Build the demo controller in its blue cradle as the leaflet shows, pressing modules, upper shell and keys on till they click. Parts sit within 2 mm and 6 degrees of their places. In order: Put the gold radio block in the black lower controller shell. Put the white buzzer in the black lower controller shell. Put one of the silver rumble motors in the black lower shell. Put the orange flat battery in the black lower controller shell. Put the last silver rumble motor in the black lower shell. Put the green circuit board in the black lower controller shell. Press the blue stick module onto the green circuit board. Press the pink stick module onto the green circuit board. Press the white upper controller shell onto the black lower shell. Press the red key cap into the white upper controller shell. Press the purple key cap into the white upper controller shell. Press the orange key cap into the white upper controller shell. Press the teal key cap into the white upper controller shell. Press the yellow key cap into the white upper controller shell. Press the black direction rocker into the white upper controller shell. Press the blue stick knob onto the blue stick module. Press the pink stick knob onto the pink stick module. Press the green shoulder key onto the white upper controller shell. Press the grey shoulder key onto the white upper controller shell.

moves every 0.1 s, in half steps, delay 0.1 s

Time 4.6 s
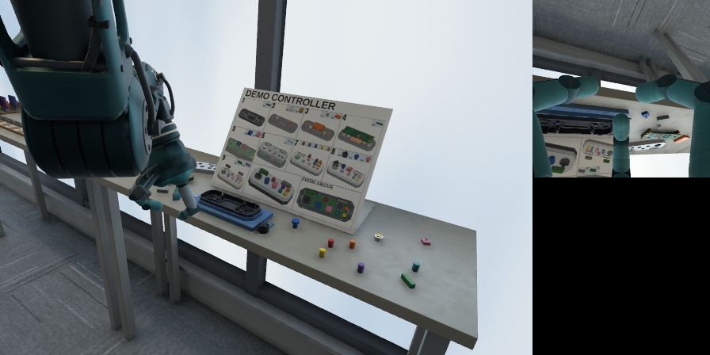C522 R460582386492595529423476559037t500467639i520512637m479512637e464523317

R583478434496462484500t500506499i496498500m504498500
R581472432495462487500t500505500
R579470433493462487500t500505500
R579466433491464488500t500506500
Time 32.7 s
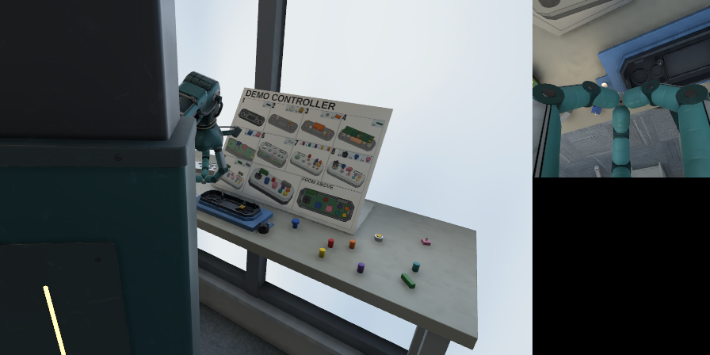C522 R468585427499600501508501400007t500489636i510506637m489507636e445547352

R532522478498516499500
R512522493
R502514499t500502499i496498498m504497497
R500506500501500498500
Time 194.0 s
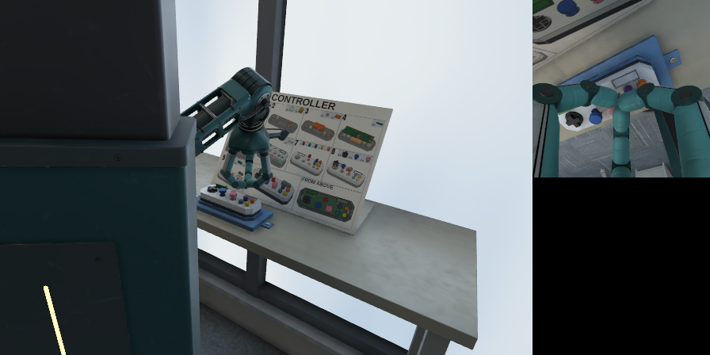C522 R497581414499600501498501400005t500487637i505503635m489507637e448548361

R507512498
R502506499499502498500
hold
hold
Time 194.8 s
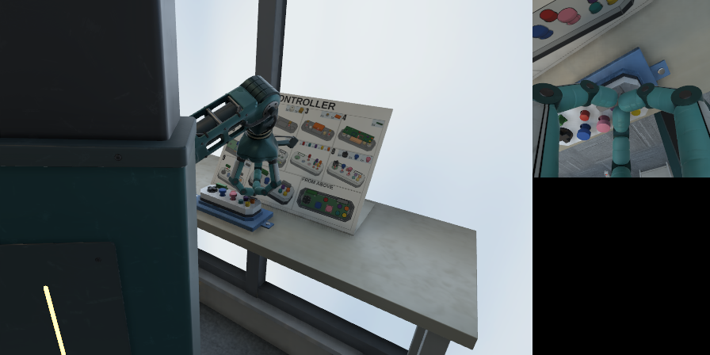C522 R499585413500600500497500400005t500487637i505503635m489507637e447548361

R500508500
R500506500
R500506500
R500506500
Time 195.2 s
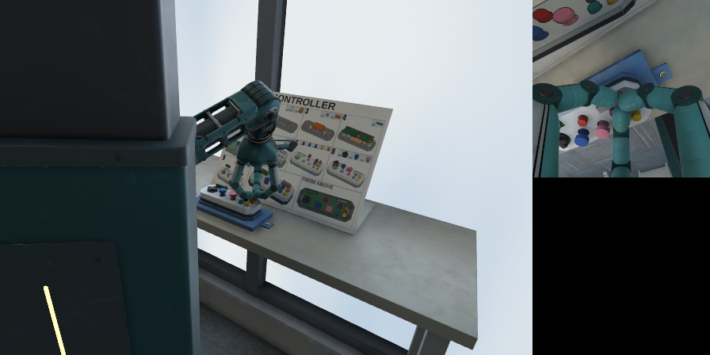C522 R499587413500600500497500400005t500487637i505503635m489507637e447548360

hold
hold
R500502500t500503498i499499499m503498498
R500500500t500500501i499500500m501500500
R500498500t500499500i501501500m499500500
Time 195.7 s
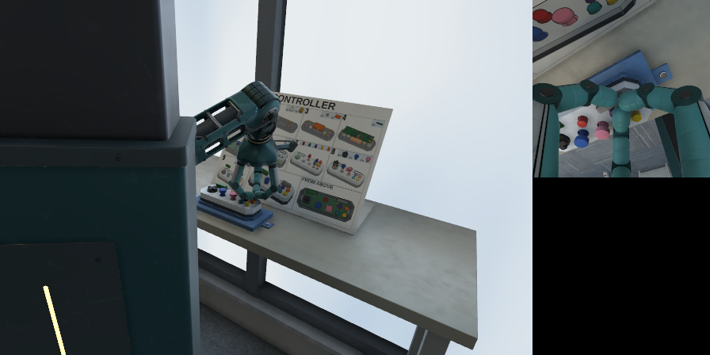C522 R499587413500600500497500400005t500487637i505503635m489507637e447548360

R500492500t500498500i502501500m498501500
R500478500t500497500i503502500m497502500
R498460499t500494500i509505501m495503500
R492432493t500493500i511506501m494503500
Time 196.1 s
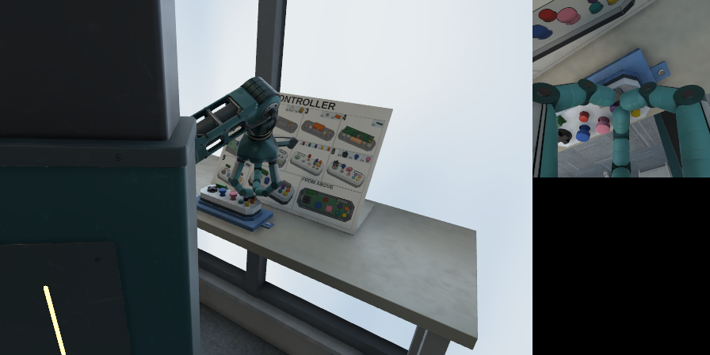C522 R499582413500600500497500400013t500483637i509505636m486508637e448548361

R485412487t500496499
R484418483m498501499
R484440483
R491470489i501501500
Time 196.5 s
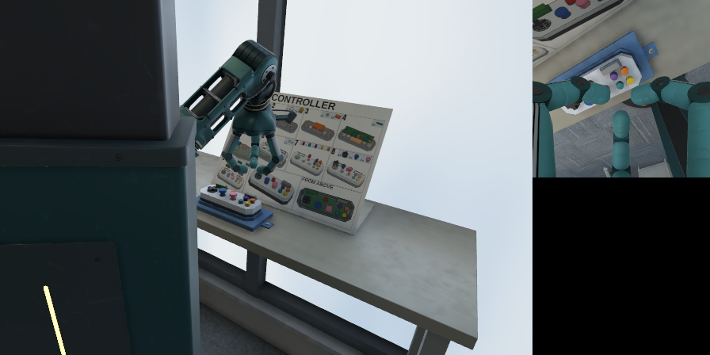C522 R496567410501600500497500400025t500479636i518510636m482510636e451548363

R497490497
hold
hold
R500500500
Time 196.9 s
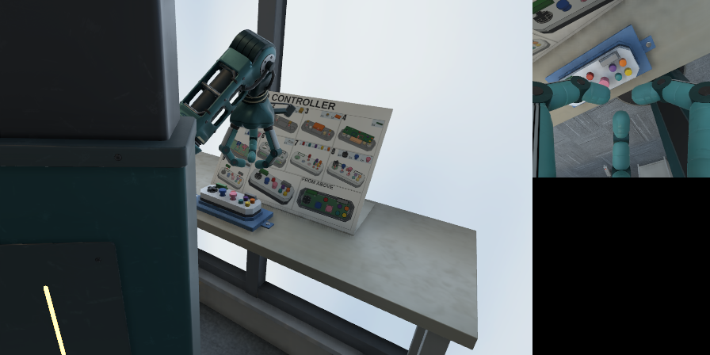C522 R496566410500600500497500400025t500479636i518511636m482510636e451548363

hold
hold
hold
hold
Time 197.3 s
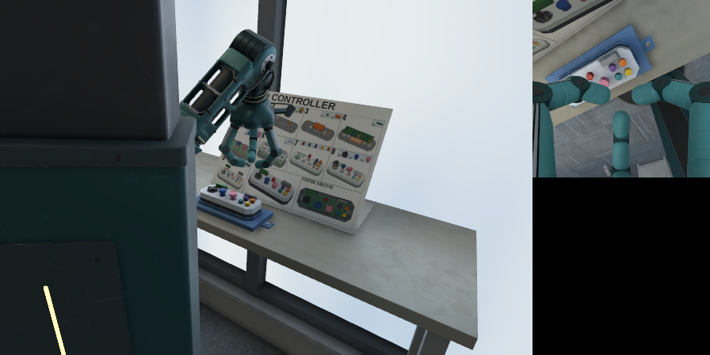C522 R496566410500600500497500400025t500479636i518511636m482510636e451548364

hold
hold
hold
hold
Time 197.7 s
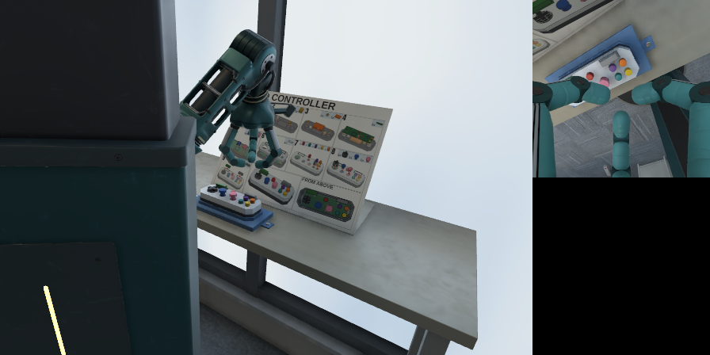C522 R496566410500600500497500400025t500479636i518511636m482510636e451548364

done
